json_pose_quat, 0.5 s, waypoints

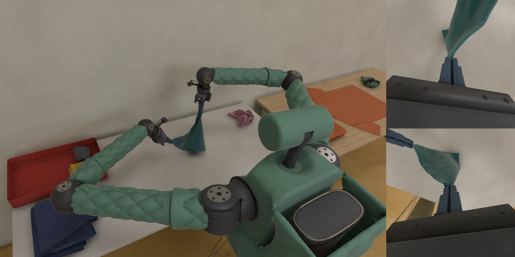R 683 -40 1171, 0 0 -100, 63 -77 0, 3. L 698 132 984, 1 -68 -73, -100 -1 -1, 2. Base. Camera -257 600 1990, 64 -41 -65, -48 -88 9
{"right": {"position": [0.683, -0.040, 1.171], "rotation": [0.000, 0.941, 0.337, -0.002], "gripper": 0.003}, "left": {"position": [0.698, 0.132, 0.984], "rotation": [0.256, 0.661, -0.655, 0.262], "gripper": 0.002}, "base": [0.000, 0.000, 0.000]}

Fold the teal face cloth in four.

{"right": {"position": [0.663, -0.056, 1.154], "rotation": [0.001, 0.875, 0.484, -0.002], "gripper": 0.004}, "left": {"position": [0.673, 0.159, 1.027], "rotation": [0.167, 0.689, -0.685, 0.167], "gripper": 0.000}}
